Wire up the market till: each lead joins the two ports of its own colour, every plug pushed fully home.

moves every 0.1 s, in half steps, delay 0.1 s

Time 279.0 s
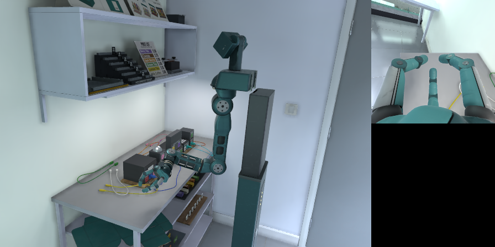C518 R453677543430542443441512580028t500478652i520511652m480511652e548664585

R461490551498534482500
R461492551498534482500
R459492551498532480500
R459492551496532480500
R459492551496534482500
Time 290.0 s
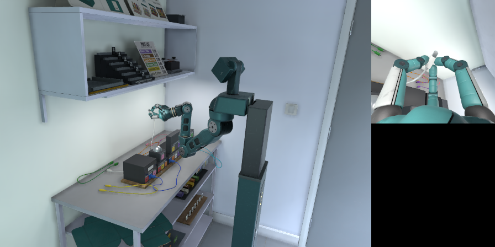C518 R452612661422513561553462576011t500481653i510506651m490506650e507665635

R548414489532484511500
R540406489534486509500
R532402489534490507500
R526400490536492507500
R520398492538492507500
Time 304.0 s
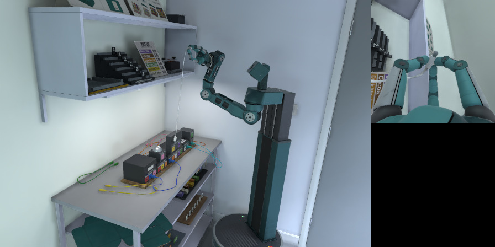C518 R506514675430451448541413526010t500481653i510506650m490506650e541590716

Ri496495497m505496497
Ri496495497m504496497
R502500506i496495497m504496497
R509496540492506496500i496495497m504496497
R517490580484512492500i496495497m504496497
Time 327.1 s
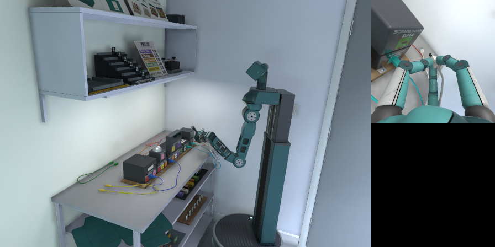C518 R535679747509521597597478496008t500492650i513508653m489506652e600702686

B500500498
B500500497
B500500495
B500500493
B500500490
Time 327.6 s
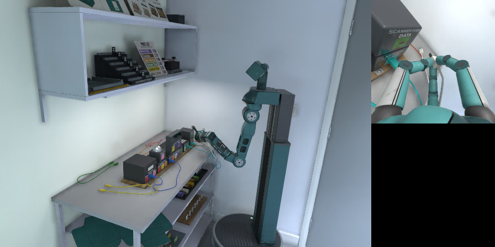C518 R536679748510521597597478495008t500492650i513508653m489506652e600702687

B500500488
B500500486
B500500485
B500500484
B500500483
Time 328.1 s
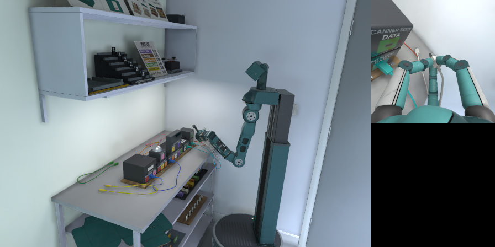C518 R540679754515521597597478489008t500492650i513508653m489506652e600702689

B500500483
B500500484
B500500485
B500500485
B500500487
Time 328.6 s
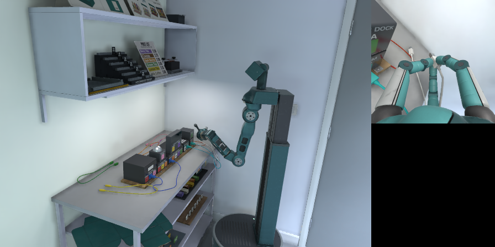C518 R544679759521521596596478484008t500492650i513508653m489506652e600702690

B500500489
B500500491
B500500492
B500500495
hold
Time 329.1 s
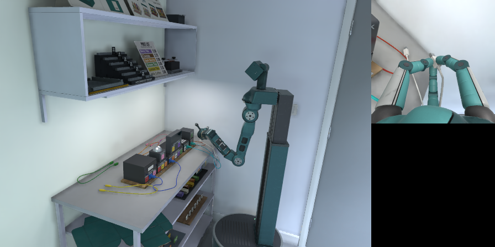C518 R547679762524521595595478480008t500492650i513508653m489506652e601702691

B500500499
B500500497
B500500495
B500500492
B500500490
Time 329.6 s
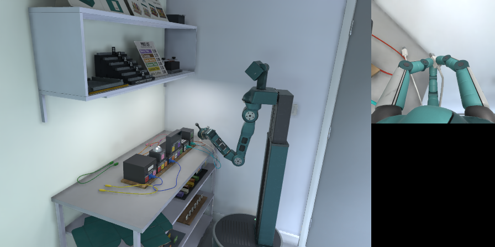C518 R548679763526521594595478479008t500492650i513508653m489506652e601702692

B500500488
B500500486
B500500485
B500500484
B500500483
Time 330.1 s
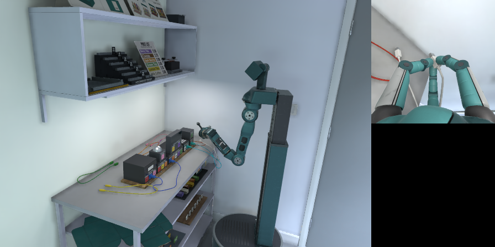C518 R552679767530521593594478474008t500492650i513508653m489506652e601702693

B500500483
B500500484
B500500485
B500500485
B500500486
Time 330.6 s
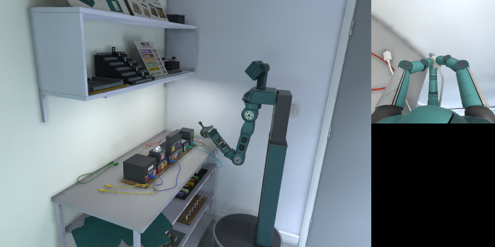C518 R557679772536521591592478469008t500492650i513508653m489506652e602702695

B500500488
B500500490
B500500493
B500500495
hold
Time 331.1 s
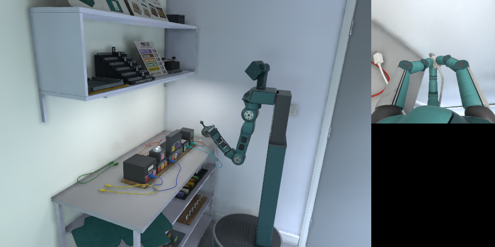C518 R560679775540521589591478465008t500492650i513508653m489506652e602702696

B500500498
B500500496
B500500492
B500500488
B500500486
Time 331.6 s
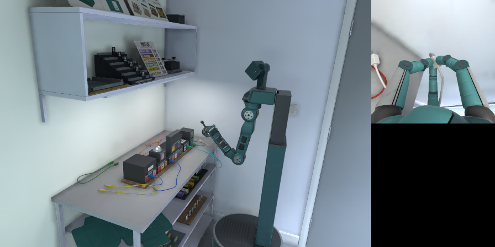C518 R562679776541521589590478463008t500492650i513508653m489506652e602702697

B500500485
B500500486
B500500488
B500500491
hold
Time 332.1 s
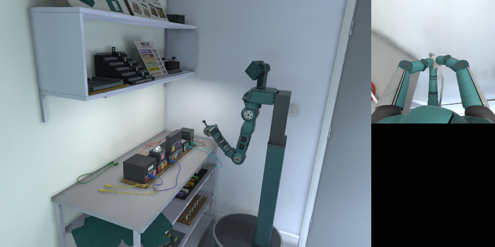C518 R567679780546521586588478459008t500492650i513508653m489506652e603702698

hold
B498500500
B497500500
B495500500
B494500500
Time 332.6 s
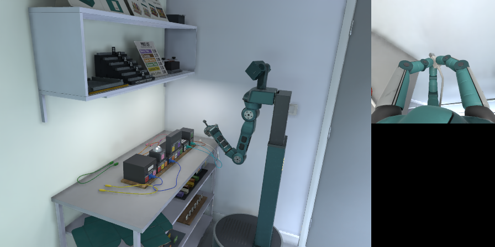C518 R568679780546521586588478458008t500492650i513508653m489506652e604702698

B493500500
B492500500
B491500500
B490500500
B490500500
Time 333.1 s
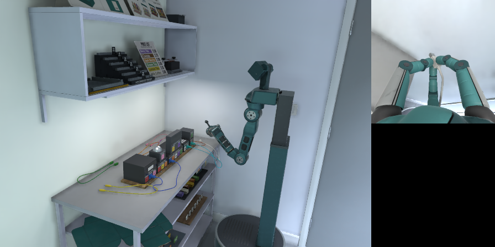C518 R572679778546521586588478458008t500492650i513508653m489506652e607702697

B490500500
B490500500
B490500500
B491500500
B492500500
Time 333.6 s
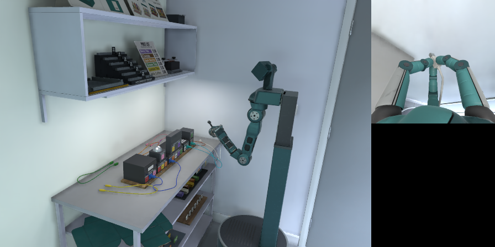C518 R578679776546521586588478458008t500492650i513508653m489506652e613702694

B493500500
B494500499
B495500499
B496500500
hold
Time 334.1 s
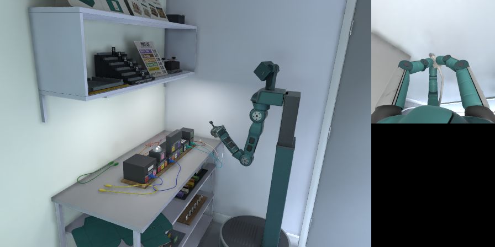C518 R581679775546521586588478458008t500492650i513508653m489506652e616702693

hold
B499500500
B497500500
B495500500
B493500500
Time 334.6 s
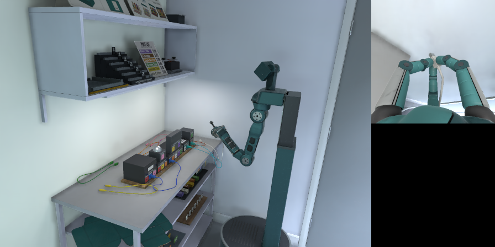C518 R581679774546521586588477458008t500492650i513508653m489506652e617702693

B492500500
B491500500
B490500499
B490500499
B490500500
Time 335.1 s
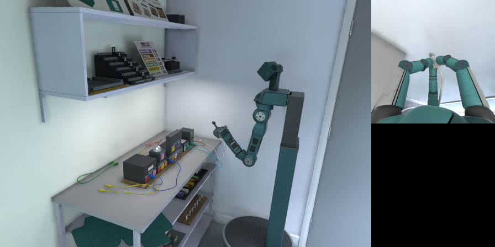C518 R586679772546521586588478458008t500492650i513508653m489506652e621702691

B491500500
B492500500
B492500500
B493500500
B495500500
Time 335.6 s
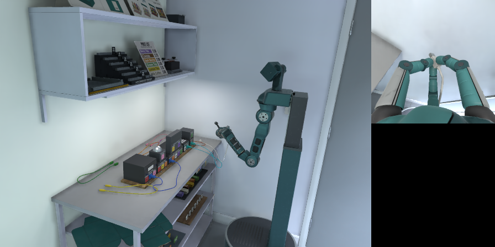C518 R590679771546521586588478458008t500492650i513508653m489506652e626702689

B497500500
hold
B500500504
B500500514
B500500528
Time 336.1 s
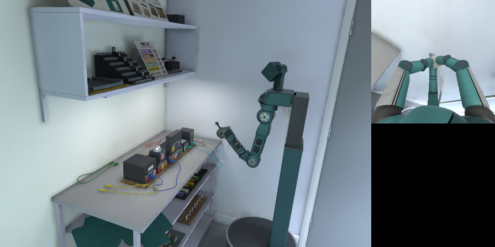C518 R591679770546521586588478459008t500492650i513508653m489506652e627702689

R500500498 B500500540
B500500550
R498500498 B500500558
R498500498500498500500 B500500565
B500500570
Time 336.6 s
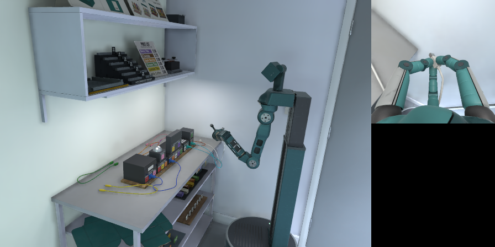C518 R575679756529521593594478475008t500492650i513508653m489506652e625702684

B500500574
B500500576
B500500576
B500500574
B500500570
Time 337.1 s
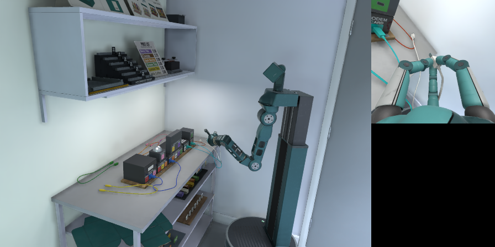C518 R555679730501521598597478504008t500492650i513508653m489506652e625702675

B500500563
B500500555
B500500546
R500500502 B500500536
B500500524
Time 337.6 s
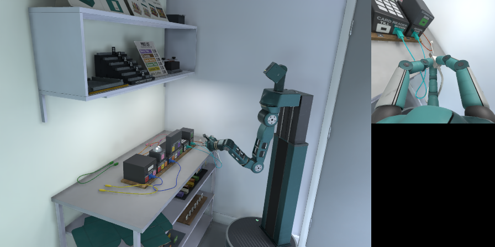C518 R546679706479521595594478526008t500492650i513508653m489506652e626702667

B500500512
R500500502500502500500
hold
hold
hold
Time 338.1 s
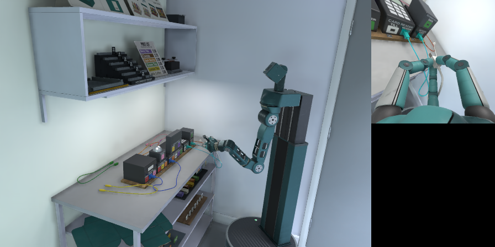C518 R545679704478521595594478527008t500492650i513508653m489506652e626702666

R496502502
R468518511
R438534521
R426542527
R424544527500498500500
R424542527
